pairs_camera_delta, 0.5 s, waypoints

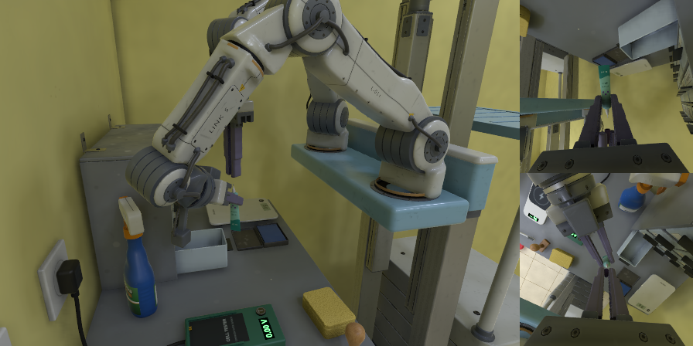R -53 -7 632, -1 95 31, -68 -23 69, 8. L -57 55 646, 32 21 92, -93 -8 35, 17. Camera 461, 1 -95 -31

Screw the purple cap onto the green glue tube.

R: position x=-2 y=+9 z=+3 rotation rx=-0.1 ry=-0.1 rz=+0.0 grip=-7 | L: position x=-2 y=-2 z=-1 rotation rx=+1.4 ry=+0.3 rz=+1.9 grip=-1
